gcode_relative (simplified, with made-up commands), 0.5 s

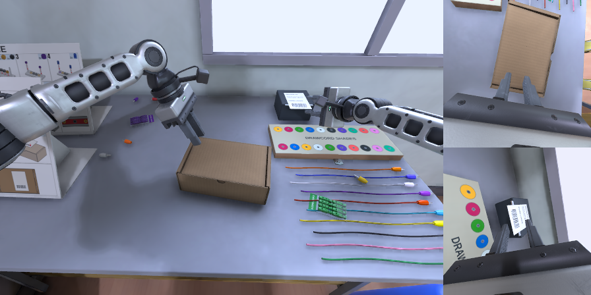R 720 -264 109, 84 33 -43, 46 1 89, 35. L 522 83 127, -7 -42 -91, -99 16 0, 26. Base. Head 2 43. Camera 123 3 464, 73 3 -68, 4 -100 0

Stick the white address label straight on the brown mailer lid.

T1 G91 G1 X28.8 Y10.4 Z-21.9 A-0.4 B-1.4 C0.0 S7.7
